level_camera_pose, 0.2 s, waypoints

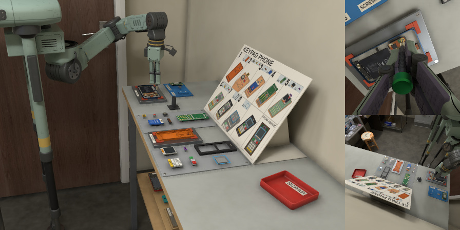R -56 484 1396, 0 100 0, -19 0 -98, 6. Base. Camera 1420, 1 42 91, 100 -3 0
R486621599500600500481500402006 B500500500

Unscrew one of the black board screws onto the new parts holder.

R486621600500600500434500425000
